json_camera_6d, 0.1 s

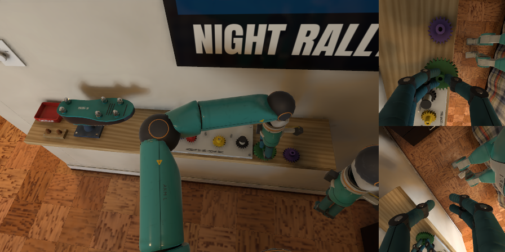R 358 191 646, 8 51 86, -60 71 -37, 27, tips 0 -22 145, 12 22 147, -12 22 147. L 248 73 806, 12 52 85, -15 85 -50, 6, tips 0 12 144, 12 -11 146, -12 -11 146. Camera 1663, -11 -52 -85
{"right": {"position": [0.358, 0.191, 0.646], "rotation": [0.797, 0.484, -0.361, -0.599, 0.710, -0.370], "gripper": 0.027, "thumb": [0.000, -0.022, 0.145], "index": [0.012, 0.022, 0.147], "middle": [-0.012, 0.022, 0.147]}, "left": {"position": [0.248, 0.073, 0.806], "rotation": [0.982, 0.067, -0.176, -0.149, 0.851, -0.505], "gripper": 0.006, "thumb": [0.000, 0.012, 0.144], "index": [0.012, -0.011, 0.146], "middle": [-0.012, -0.011, 0.146]}}

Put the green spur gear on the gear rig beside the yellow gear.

{"right": {"position": [0.358, 0.191, 0.646], "rotation": [0.797, 0.484, -0.362, -0.599, 0.710, -0.370], "gripper": 0.027, "thumb": [0.000, -0.022, 0.145], "index": [0.012, 0.022, 0.147], "middle": [-0.012, 0.021, 0.147]}, "left": {"position": [0.210, 0.051, 0.801], "rotation": [0.982, 0.067, -0.175, -0.148, 0.850, -0.506], "gripper": 0.000, "thumb": [0.000, 0.001, 0.139], "index": [0.012, -0.002, 0.142], "middle": [-0.012, -0.002, 0.142]}}
